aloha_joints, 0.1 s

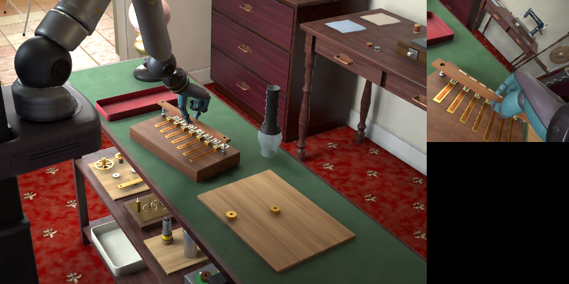R joints -19 52 1 112 21 -22 -10, 524 153 99, 0 0 -100, 99 12 0, 5, tips 15 33 123, 16 60 125, 6 45 63, -10 42 56, -22 41 51. Torso joints 815. Base. Camera -311 -1161 940, 49 71 -51, 83 -56 2
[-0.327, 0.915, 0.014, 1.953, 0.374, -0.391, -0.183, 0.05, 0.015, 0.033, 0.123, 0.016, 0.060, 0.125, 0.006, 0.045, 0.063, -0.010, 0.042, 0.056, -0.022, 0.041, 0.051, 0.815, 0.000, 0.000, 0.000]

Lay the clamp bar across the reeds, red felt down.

[-0.333, 0.933, 0.011, 1.949, 0.381, -0.411, -0.180, 0.00, 0.017, 0.049, 0.118, 0.018, 0.045, 0.119, 0.006, 0.045, 0.063, -0.011, 0.042, 0.056, -0.021, 0.041, 0.051, 0.815, 0.000, 0.000, 0.000]
